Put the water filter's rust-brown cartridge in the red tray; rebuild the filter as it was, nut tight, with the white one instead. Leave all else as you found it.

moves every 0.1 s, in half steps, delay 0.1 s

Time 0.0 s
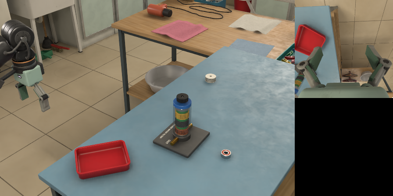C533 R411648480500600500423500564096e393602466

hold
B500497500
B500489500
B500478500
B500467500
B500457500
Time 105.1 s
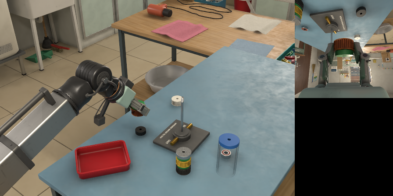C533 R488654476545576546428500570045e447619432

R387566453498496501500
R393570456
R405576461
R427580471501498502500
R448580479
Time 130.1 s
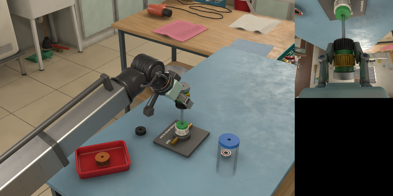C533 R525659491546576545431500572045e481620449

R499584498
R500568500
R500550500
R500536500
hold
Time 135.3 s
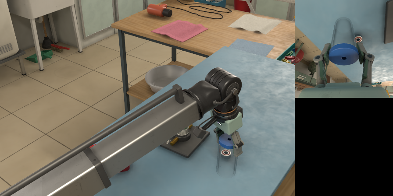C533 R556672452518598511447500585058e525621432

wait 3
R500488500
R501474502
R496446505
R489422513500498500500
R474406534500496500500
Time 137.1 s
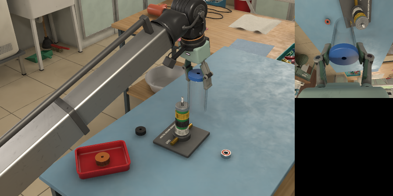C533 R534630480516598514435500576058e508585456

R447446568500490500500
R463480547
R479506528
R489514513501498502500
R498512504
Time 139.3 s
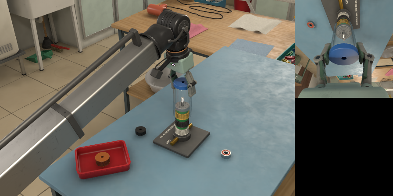C533 R525647492515598515431500572058e500599467

R498550501
R497534499
R499524498
R500516500
hold
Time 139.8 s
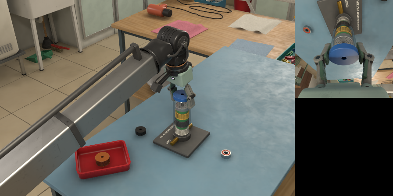C533 R525657492515598515431500572058e500609466

hold
R500500500
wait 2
R500506500
R500514500
R500520500
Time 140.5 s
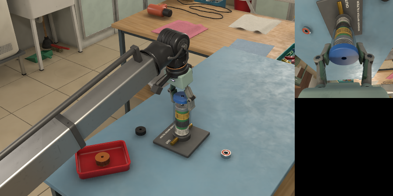C533 R525659492515598515431500572058e500610467

R500522500
R499522498
R499520498
hold
hold
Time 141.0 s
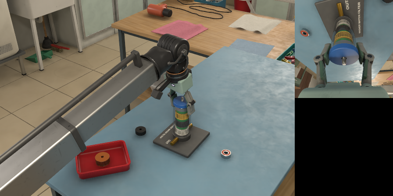C533 R525663492515598515431500572058e499613466

R500502500
hold
hold
hold
R500502500500500500518
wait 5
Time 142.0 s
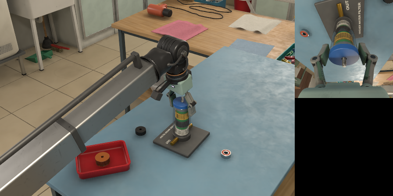C533 R525664492515598515431500572075e499614466

R500498500
R501492502500496500500
R500482500500490500500
R500466500500480500500
R500448500500470500500
R500432500500460500500
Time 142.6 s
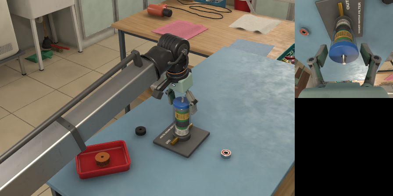C533 R525662492514598515428500569076e500613466

R498420501500454500500
R492424502500450500500
R482434506498448501480
R465456511497448502500
R448480514494448501500
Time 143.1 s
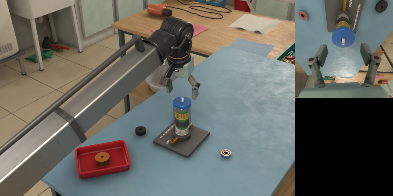C533 R524648492509598519411500545076e502600465

R435504520492450502500
R428518519489450502500
R429530518489450502500
R430538520489448502500
R436546517491448501500
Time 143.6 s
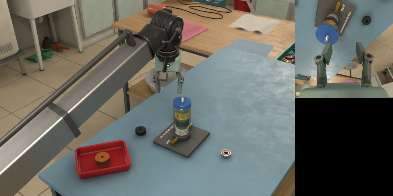C533 R513648495502599515401500512056e495599470

R440552516490450499500
R444558514490450499500
R448564514490450499500
R451568512490450499500
R453572514489450497500
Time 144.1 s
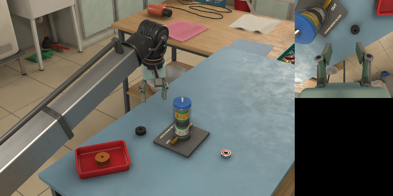C533 R501658498498600509402500478056e486608475

R453572514491448496500
R456570512491450496500
R461570509493452495500
R468564509494456497500
R480552505496464498500
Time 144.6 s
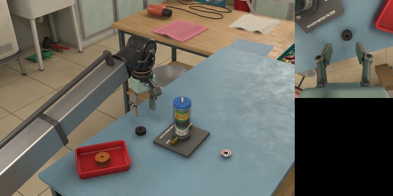C533 R492672501499600502415500447056e478620481

R488540503499474498500
R494524501
hold
R500504500500498500500
hold
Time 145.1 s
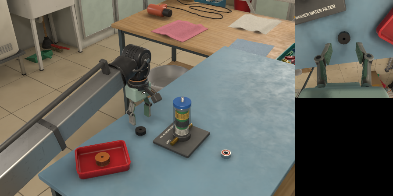C533 R490679501500600500425500433056e475627482

hold
R500508500
R500520500
R498538501
R498554501
R498560501
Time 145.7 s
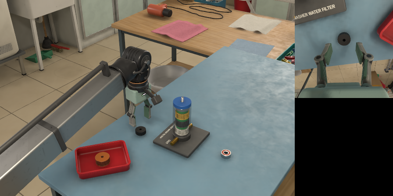C533 R490681501500600500426500433056e475629482

R500558500
R500546500
R500536500
R500522500
hold
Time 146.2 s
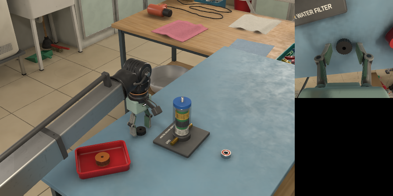C533 R490692502500600500426500433056e475638482

R500504500
R500502500500500500472
hold
hold
hold
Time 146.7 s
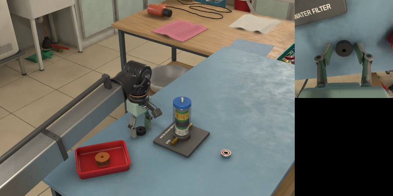C533 R490693502500600500426500433053e475640482

hold
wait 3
R500492500500496500500
R500482500500490500500
R500464500500480500500
R500448500500470500500
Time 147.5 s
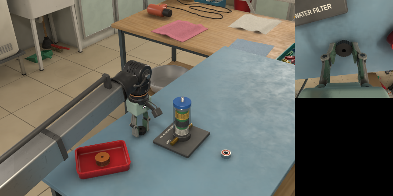C533 R490692502500600500427500432036e475639482

R504434500500460500500
R510424497500454500500
R524418493500452500500
R535412489500450500500
R547412486500450500500
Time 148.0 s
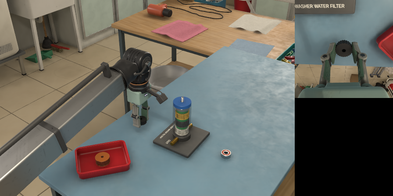C533 R491680501500600500446500416036e476628482

R554412485500448500500
R557414483500448500500
R560416484500448500500
R562416483500448500500
R566420482500448500500
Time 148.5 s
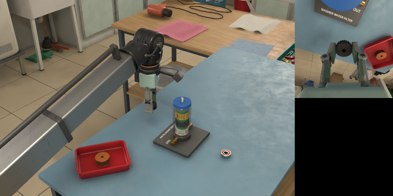C533 R501663498500600500477500403036e485613480

R570422480500448500500
R571424479500448500500
R576428479499450498500
R575432477499450498500
R568448481500450500500
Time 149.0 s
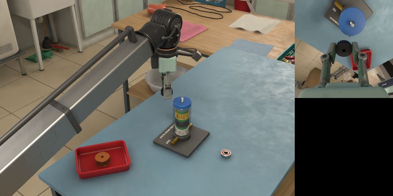C533 R514648494500600500512500401036e498599477

R557468483500450500500
R541492487500454500500
R524510493500458500500
R512520497500466500500
R506520499500476500500
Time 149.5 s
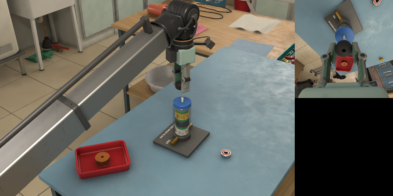C533 R524642491500600500543500410036e507593475

R502514499500486500500
hold
hold
R500502500500498500500
hold
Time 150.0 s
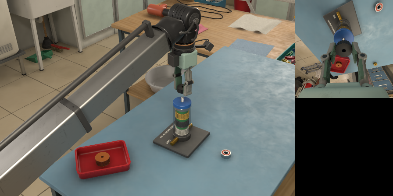C533 R525645491500600500553500415036e508596475

hold
R500510500
R500520500
R500528500
R500528500
R500526500
R500522500
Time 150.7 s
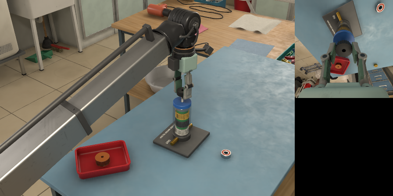C533 R525649491500600500553500415036e508599475

R500516500
hold
hold
hold
hold
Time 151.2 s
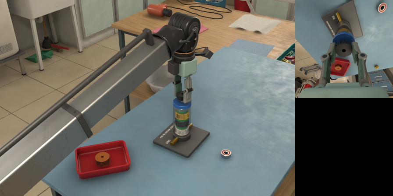C533 R525652491500600500553500415036e508602475

R500502500
R500506500
R500508500
R500510500500502500500
R500508500500514500500
R502504499500532500500
R502504499500570500500
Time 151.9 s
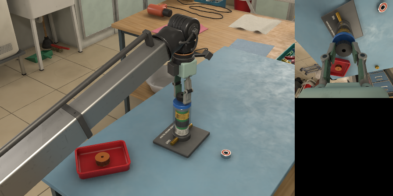C533 R525652491500600500552500414036e508603475

R502504499500606500500
R502504499500634500500
R502504499500648500500
R502504499500654500500
R502504499500656500500
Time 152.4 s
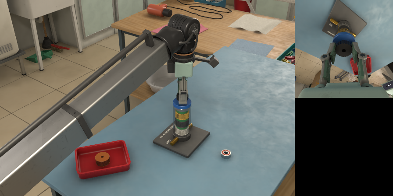C533 R525653491500600500490500401036e508603475

R502504499500656500500
R502504499500656500500
R502504499500656500500
R502504499500656500500
R502504499500656500500
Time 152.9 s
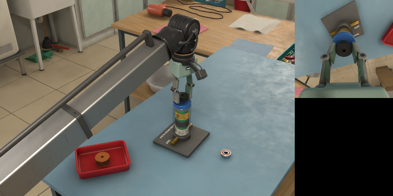C533 R525653491500600500410500457036e508603475

R502504499500656500500
R502504499500656500500
R502504499500656500500
R502506499500656500500
R502506499500656500500
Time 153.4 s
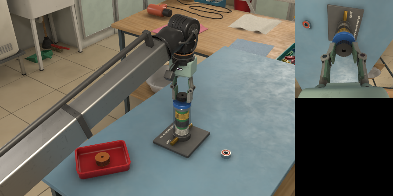C533 R525653491500600500417500555036e508603475

R502504499500656500500
R500504500500656500500
R500504500500654500500
R500504500500654500500
R500504500500656500500
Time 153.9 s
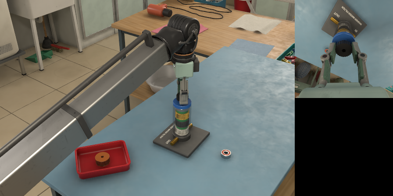C533 R525653491500600500504500600036e508603475

R500504500500656500500
R500504500500656500500
R500504500500656500500
R500504500500656500500
R500506500500656500500
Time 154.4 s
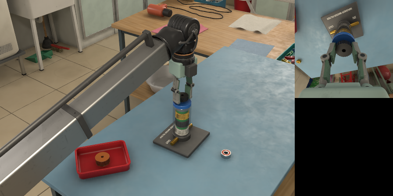C533 R525653491500600500587500549036e508603475

R500506500500656500500
R500506500500648500500
R500504500500610500500
R500504500500566500500
hold
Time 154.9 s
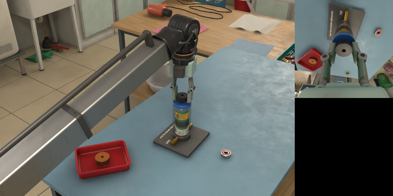C533 R525653491500600500589500455036e508603475

hold
hold
hold
R502504499500494500513
R502504499500482500500
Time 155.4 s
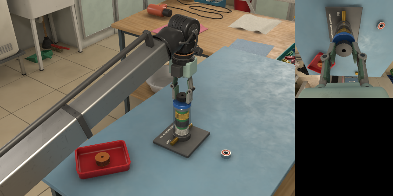C533 R525653491500600500583500444036e508603475

R502504499500444500500
R500504500500404500500
R500500500500370500500
R500500500500354500500
R501500502500348500500
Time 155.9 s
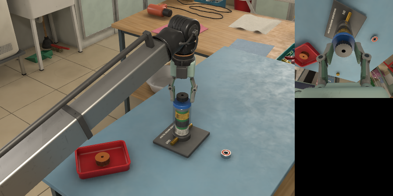C533 R525653491500600500600500491050e508603475

R500500500500346500500
R500500500500346500500
R500500500500346500500
R500500500500346500500
R500498500500346500500
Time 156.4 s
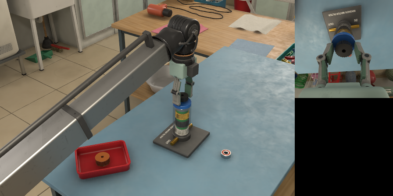C533 R525653491500600500560500580050e508603475

R500498500500344500500
R500498500500344500500
R500500500500344500500
R500500500500346500500
R500500500500346500500
